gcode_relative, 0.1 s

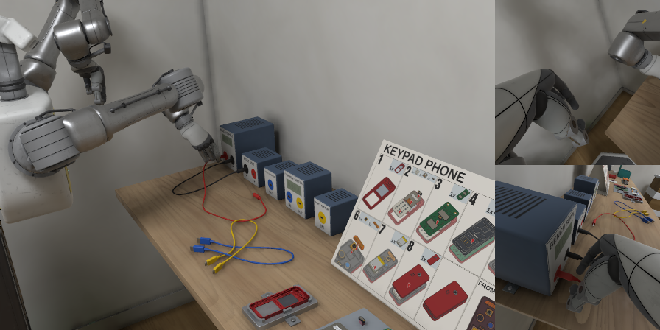R 616 110 36, 40 4 -92, -1 -100 -5, 11, tips 17 32 122, 18 70 124, 7 47 76, -11 43 70. L 288 131 292, 5 -7 -100, -35 -93 4, 10, tips 17 -32 122, 18 -69 123, 7 -47 80, -11 -43 71. Base. Camera 4 -1395 670, 40 83 -38, 88 -46 -8

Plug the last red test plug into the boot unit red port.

T1 G91 G1 X0.0 Y0.0 Z0.0 A0.0 B0.0 C0.0 S10.3
T1 M100 (index) 0.6 -0.9 -0.3
T2 G91 G1 X0.0 Y0.0 Z0.0 A0.0 B0.0 C0.0 S9.9
